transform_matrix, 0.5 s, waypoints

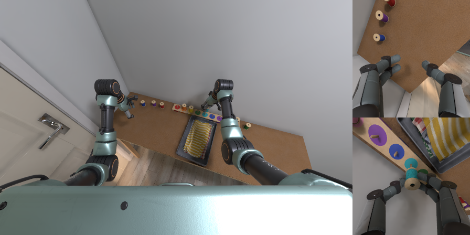R 629 -214 101, 20 10 -97, -46 89 -1, 22, tips 0 -19 145, 12 20 146, -12 19 146. L 544 263 173, 22 -6 -97, -95 -25 -20, 44, tips 0 31 146, 12 -30 146, -12 -30 147. Base. Head 0 56. Camera 125 0 732, 56 0 -83, 0 -100 0
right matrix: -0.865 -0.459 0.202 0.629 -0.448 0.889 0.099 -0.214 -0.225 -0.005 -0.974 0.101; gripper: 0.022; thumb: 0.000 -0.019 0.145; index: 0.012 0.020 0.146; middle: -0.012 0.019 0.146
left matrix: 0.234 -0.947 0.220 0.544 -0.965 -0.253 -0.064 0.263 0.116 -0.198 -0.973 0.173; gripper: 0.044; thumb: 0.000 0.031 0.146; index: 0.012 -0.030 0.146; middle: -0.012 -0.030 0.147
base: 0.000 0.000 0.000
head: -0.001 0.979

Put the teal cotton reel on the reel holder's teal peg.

right matrix: -0.865 -0.459 0.203 0.629 -0.448 0.889 0.099 -0.216 -0.226 -0.005 -0.974 0.095; gripper: 0.007; thumb: 0.000 -0.009 0.141; index: 0.012 0.012 0.144; middle: -0.012 0.010 0.143
left matrix: 0.234 -0.947 0.220 0.544 -0.965 -0.253 -0.063 0.263 0.115 -0.197 -0.973 0.173; thumb: 0.000 0.032 0.146
head: -0.010 0.978
